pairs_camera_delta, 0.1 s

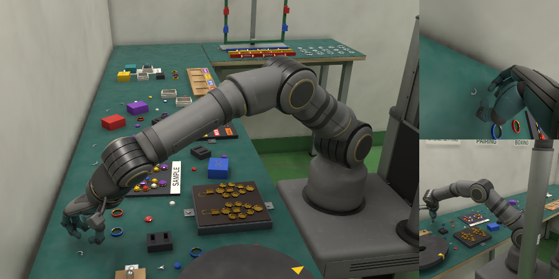R -230 188 713, 1 89 45, -91 -18 38, 10, tips 14 24 91, 15 55 92, 5 37 62. Base. Camera 504, 0 -90 -45

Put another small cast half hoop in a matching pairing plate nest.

position x=-7 y=+8 z=-4 rotation rx=-0.4 ry=-2.7 rz=-1.3 thumb thumb_x=+0 thumb_y=+0 thumb_z=+0 index index_x=+0 index_y=+0 index_z=+0 middle middle_x=+0 middle_y=+0 middle_z=+0 | base forward=+0 left=+0 turn_left=+0.0
